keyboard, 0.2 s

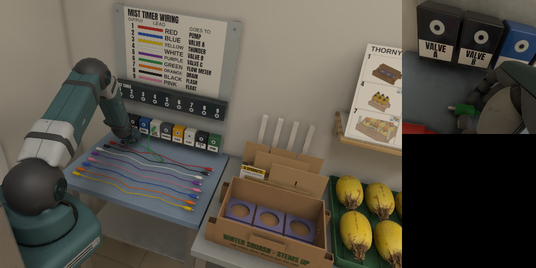R -275 782 1146, -37 89 27, 60 0 80, 9, tips 18 30 106, 18 64 108, 6 44 74. Camera 779, 4 52 85, 100 -9 0

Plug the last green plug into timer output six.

> x7 thumb 0 3 0 index 1 -3 0
